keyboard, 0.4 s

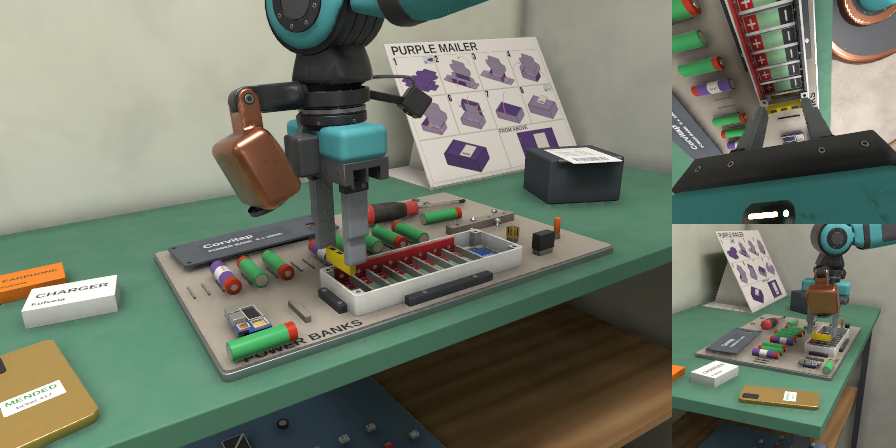R -6 183 485, 0 100 0, 51 0 -86, 48. Camera 1106, -2 32 95, 100 5 0

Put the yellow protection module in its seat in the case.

> f5 e1 x4
